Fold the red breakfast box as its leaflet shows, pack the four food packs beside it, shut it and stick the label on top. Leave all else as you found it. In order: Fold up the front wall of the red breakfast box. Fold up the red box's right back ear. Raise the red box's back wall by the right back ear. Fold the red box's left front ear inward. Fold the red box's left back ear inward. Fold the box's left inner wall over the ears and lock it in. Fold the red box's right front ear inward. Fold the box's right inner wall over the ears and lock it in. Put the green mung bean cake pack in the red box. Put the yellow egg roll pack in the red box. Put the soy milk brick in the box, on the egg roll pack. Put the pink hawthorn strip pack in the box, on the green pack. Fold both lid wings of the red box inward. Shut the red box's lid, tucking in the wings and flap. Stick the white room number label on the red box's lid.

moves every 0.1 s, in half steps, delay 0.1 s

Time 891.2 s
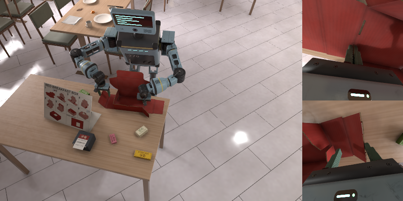C549 R404831564506600499402506516071e346771618 L485847555503597523401500510003e554784572

R549486490500500496500e522490473
R550490489498500483500
R550492489496500470500
R547498489495500468500
R540500490496500470500
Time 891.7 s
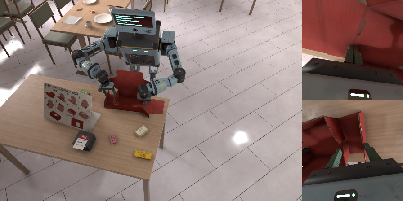C549 R416828562523597497404523516071e348773615 L485847555503597523401500510003e554784572

R514480496496500477500
R484458500496500482497
R464464503497500485500
R451484505499500486493e466494550
R442504506498500483500
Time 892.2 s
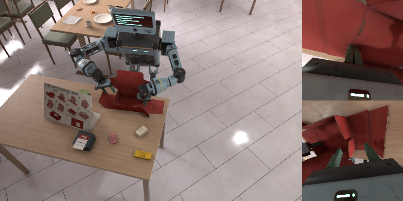C549 R410821563541591493410541515064e341773624 L485847555502597523401500510003e554784572

R433518509499500481495
R430526511499500481500
R431526510498500483500
R443522507498500487500
R459516504499500490500
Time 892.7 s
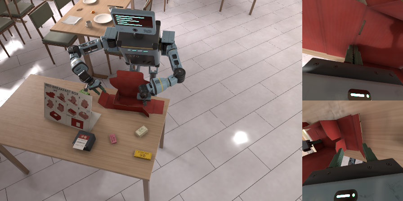C549 R393827566553584492417554514059e334777639 L485847555503597523401500510003e554785572

R478508499
R494504499499500497497
R501502498500500500500
hold
hold
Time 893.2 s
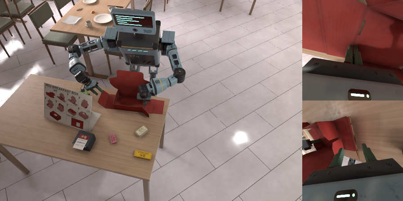C549 R391828566555583491418556513056e334777641 L485847555502597523401500510003e554784572

hold
R506520497500502496495
R515536497499502493483
R521542496e505510491
R524536495499500497488
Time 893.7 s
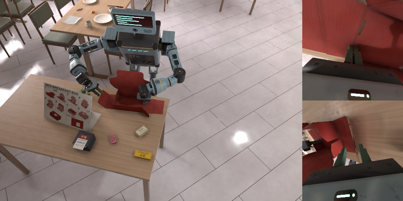C549 R394834565558581490420559514032e334779641 L485847555503597523401500510003e554784572

R517524494
R508514498500500500474
hold
hold
hold
